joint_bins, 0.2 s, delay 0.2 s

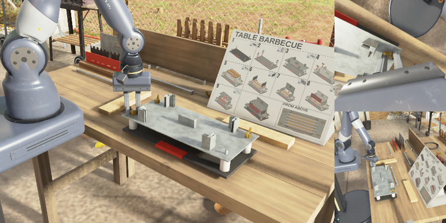R joints 34 30 123 -1 27 103, 294 -160 82, -1 0 -100, -68 73 0, 19. Torso joints 533. Base. Camera -414 -871 582, 69 56 -45, 63 -77 2

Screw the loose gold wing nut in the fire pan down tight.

128 128 128 128 128 132 0 128 128 128 128
